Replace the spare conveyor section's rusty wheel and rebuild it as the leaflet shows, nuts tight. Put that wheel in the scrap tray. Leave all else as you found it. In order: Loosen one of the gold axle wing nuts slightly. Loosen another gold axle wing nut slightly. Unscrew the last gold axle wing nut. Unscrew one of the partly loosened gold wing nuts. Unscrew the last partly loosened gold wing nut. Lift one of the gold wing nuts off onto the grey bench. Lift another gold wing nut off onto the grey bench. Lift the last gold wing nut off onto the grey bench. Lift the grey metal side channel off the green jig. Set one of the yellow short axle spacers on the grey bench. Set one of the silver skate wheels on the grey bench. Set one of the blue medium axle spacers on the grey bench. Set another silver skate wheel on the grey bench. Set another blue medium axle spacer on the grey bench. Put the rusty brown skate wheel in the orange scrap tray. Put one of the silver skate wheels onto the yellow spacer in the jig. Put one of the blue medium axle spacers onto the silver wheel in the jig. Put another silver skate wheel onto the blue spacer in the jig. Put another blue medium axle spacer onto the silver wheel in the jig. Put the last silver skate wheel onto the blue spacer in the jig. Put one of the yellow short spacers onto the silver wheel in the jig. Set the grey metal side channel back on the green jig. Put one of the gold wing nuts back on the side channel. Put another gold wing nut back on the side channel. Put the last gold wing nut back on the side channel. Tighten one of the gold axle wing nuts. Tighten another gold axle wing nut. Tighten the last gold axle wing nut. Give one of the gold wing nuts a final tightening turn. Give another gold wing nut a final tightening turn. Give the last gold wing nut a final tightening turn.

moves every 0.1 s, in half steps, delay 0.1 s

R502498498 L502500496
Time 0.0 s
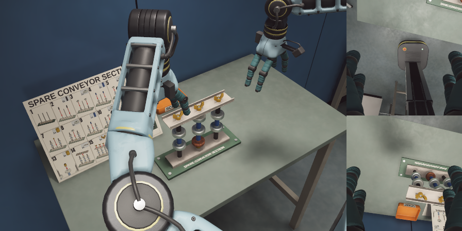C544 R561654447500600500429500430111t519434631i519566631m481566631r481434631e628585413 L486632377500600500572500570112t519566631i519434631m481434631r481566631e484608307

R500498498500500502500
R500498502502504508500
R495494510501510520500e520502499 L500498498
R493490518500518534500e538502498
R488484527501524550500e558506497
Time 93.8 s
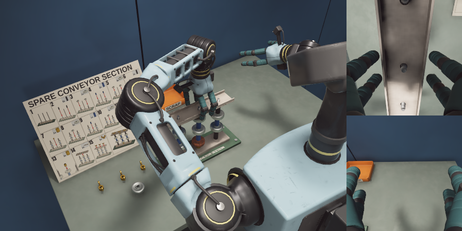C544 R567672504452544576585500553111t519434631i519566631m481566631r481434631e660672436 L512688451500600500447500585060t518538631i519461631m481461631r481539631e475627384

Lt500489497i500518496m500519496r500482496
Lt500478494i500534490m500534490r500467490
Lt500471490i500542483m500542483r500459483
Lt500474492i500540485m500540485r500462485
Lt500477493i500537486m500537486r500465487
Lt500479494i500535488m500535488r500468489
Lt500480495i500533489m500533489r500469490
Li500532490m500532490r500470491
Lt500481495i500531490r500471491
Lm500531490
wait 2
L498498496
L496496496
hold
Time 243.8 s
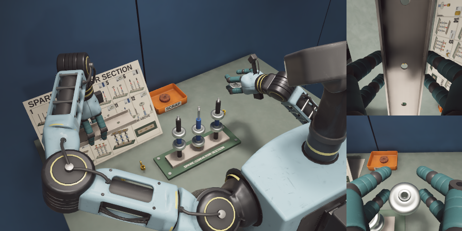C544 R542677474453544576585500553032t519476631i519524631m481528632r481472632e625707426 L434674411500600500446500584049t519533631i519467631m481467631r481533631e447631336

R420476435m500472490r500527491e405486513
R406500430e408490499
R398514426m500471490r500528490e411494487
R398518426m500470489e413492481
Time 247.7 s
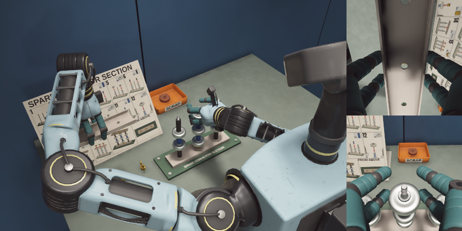C544 R511691452453544576585499553032t519476631i519524631m481528631r481472632e600708423 L434674411500600500446500584049t519533631i519467631m481467631r481533631e447631336

hold
hold
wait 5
Rt500487500i500513500m500470487r500530487
Rm500472488r500528488
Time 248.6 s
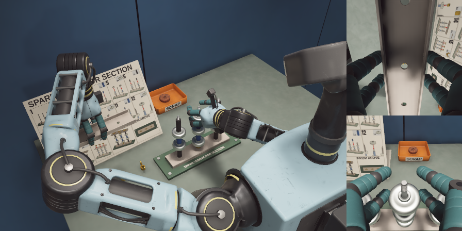C544 R511692452453544576585500553032t519476631i519524631m481528631r481472632e601708422 L434674411500600500446500584049t519533631i519467631m481467631r481533631e447631336

R504498498m500473489r500526489
Rm500475490r500525490
Rm500476491r500524491
Rm500478492r500522492
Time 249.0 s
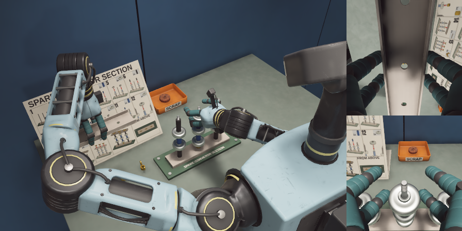C544 R511692452453544576585500553057t519463631i519536631m481528630r481472630e601708422 L434674411500600500446500584049t519533631i519467631m481467631r481533631e447631336

Rm500479493r500521493
Rm500481493r500519493
Rm500482494r500518494
Rm500484495r500516495
Rm500485496r500515496
Rm500487496r500513496
Rm500488497r500512497
Rm500490498r500510498
Rm500491498r500509498
Rm500493499r500508499
Rm500494499r500506499
Rm500496499r500505499
Rm500497500r500503500 Lt499481496i501531490m501530491r501470491
Rm500499500r500502500 Li501531490m501530491r501470491
Rm500500501r500501500 Li501530490m501530491r501470491
Rm500501500r500499500 Li501530490m501530491r501470491
Rm500502500r500498500 Li501531490m501530491r501470491
Rm500503500r500497501 Li501531490m501530491r501470491
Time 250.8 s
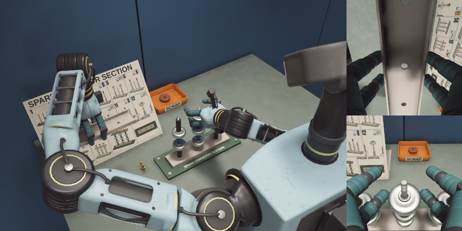C544 R511692452453544576585500553057t519463631i519537631m481531631r481470630e601708422 L434674411500600500446500584050t518533631i519467631m481467631r481533631e447631336

Rm500504500r500496501 Li501531490m501531491r501470491
Rm500505500r500495500 Li501531490m501530491r501470491
R504492498r500496500 Li501531490m501530491r501470491
R504480498r500497500 Li501531490m501531490r501470491
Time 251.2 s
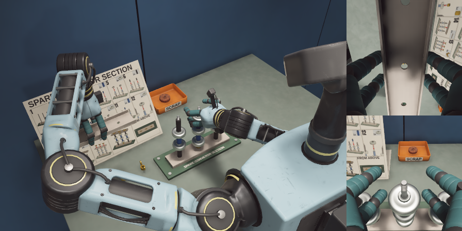C544 R511692452453544576585500553057t519463631i519537631m481534631r481466631e601708422 L434674411500600500446500584049t518533631i519467631m481467631r481533631e447631336

R504470498
R502464498e481486511
R502470498
hold
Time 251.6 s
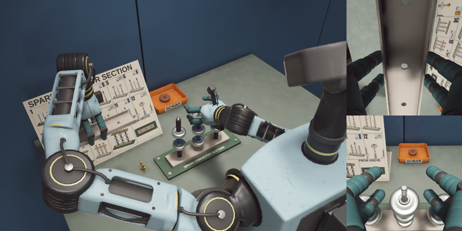C544 R511688452452544576585500553057t519463631i519537631m481536631r481464631e599707423 L434674411500600500446500584049t518533631i519467631m481467631r481533631e447631336

R504492498
hold
hold
hold
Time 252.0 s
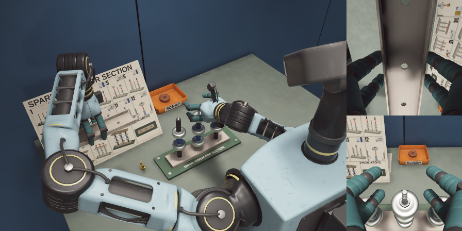C544 R511686452453544576585500553057t519463631i519537631m481536631r481463631e598706424 L434674411500600500446500584049t518533631i519467631m481467631r481533631e447631336

R504476500t500512500i500488500m500488500r500512500
R504454502
R508436506t500512500i500488500m500488500r500512500
R513436517t500507499i500489498m500489498r500511498
R522452537t500503500i500497500m500497500r500503500e499480524
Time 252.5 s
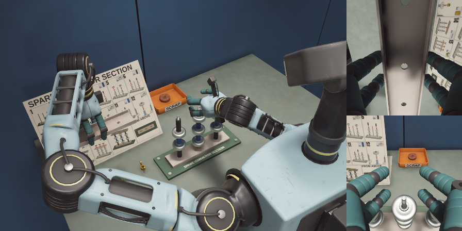C544 R511680452453544576585499553036t519474631i519527631m481526631r481473631e595704425 L434674411500600500446500584049t518533631i519467631m481467631r481533631e447631336

R534472562t500508498i500488497m500489497r500512497e522488527
R545488587t500500501i500501500m500501501r500499500e546494529
R554494603i500502501m500502501r500498501e557498527
R558498608t500496501e561498526
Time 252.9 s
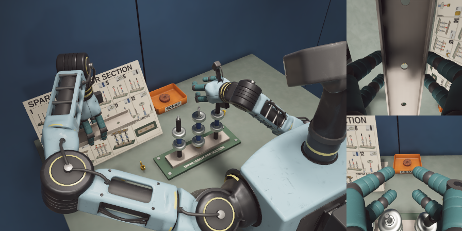C544 R515674462452544576585500553021t519481630i519518630m481518629r481482630e597702429 L434674411500600500446500584049t518533631i519467631m481467631r481533631e447631336

R558502608i500503501r500497501e561498522
R555518595e561502512
R549538583e564508502
R544568565
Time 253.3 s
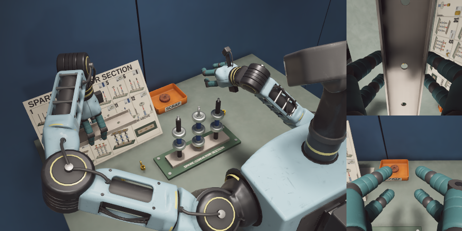C544 R524675481452544576585500553029t519477631i519523631m481523631r481477631e608701433 L434673411500600500446500584049t518533631i519467631m481467631r481533631e447631336

R537588548
R534606538
R532614532e560524463
R530618530e556520465
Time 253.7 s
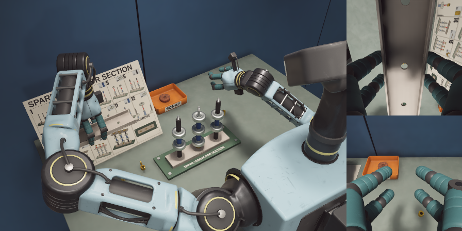C544 R531689491452544576585500553030t519477631i519523631m481523631r481477631e619706429 L434673411500600500446500584049t518533631i519467631m481467631r481533631e447631336

R530620530e548516467
R530620530e538514468
R530616530e530512472
R527598524e521510477
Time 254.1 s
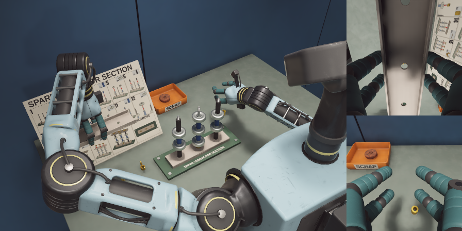C544 R535707496453544576585500553030t519477631i519523631m481523631r481477631e628709423 L434674411500600500446500584049t518533631i519467631m481467631r481533631e447631336

R523576517
R515544511
hold
R504504500
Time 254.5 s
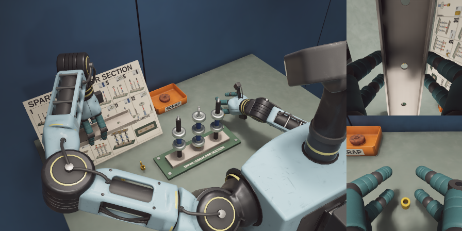C544 R539725501452544576585500553030t519477631i519523631m481523631r481477631e631710419 L434674411500600500446500584049t518533631i519467631m481467631r481533631e447631336

hold
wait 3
R500498498
hold
hold
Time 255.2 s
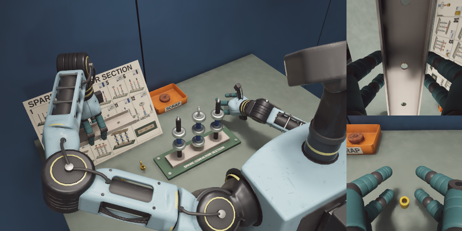C544 R539726501453544576585500553030t519477631i519523631m481523631r481477631e631710419 L434674411500600500446500584049t518533631i519467631m481467631r481533631e447631336

hold
R504518500500500502500
R504534500
R504546500
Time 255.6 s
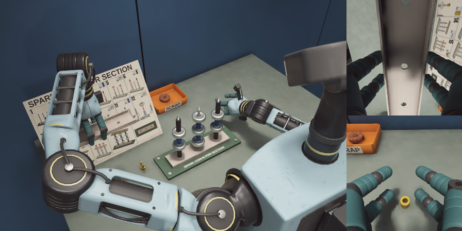C544 R539727501452544576585500553030t519477631i519523631m481523631r481477631e631711419 L434674411500600500446500584049t518533631i519467631m481467631r481533631e447631336

R504544498
R504530498
hold
hold
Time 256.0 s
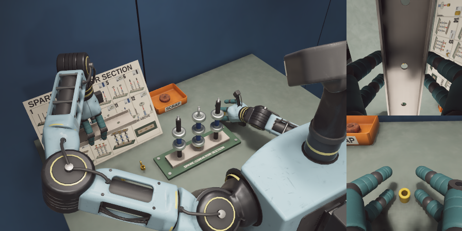C544 R539734501452544576585500553030t519477631i519523631m481523631r481477631e630712417 L434674411500600500446500584049t518533631i519467631m481467631r481533631e447631336

hold
Rt500505500i500495500m500495500r500505500
hold
Rt500505500i500495500r500505500
Rt500505500i500495500m500495500r500505500
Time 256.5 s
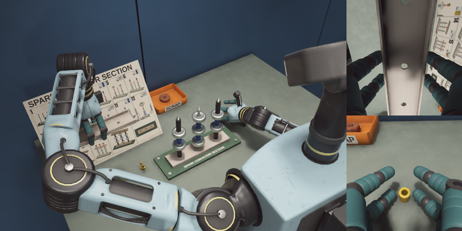C544 R539734501452544576585500553023t519480631i519520631m481520631r481480631e630712416 L434674411500600500446500584049t518533631i519467631m481467631r481533631e447631336

Rt500505500i500495500m500495500r500505500
Rt500505500i500495500m500495500r500505500
Rt500505500i500495500m500495500r500505500
Rt500505500i500495500m500501500r500501500
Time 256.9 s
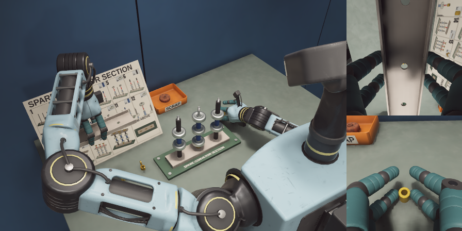C544 R539734501452544576585500553011t519486631i519514631m481515631r481485632e630712416 L434674411500600500446500584049t518533631i519467631m481467631r481533631e447631336

Rt500505500i500495500m500501500
Rt500505500i500495500r500500499
Rt500505500i500495500
Rt500501499i500498499m500497499r500504499
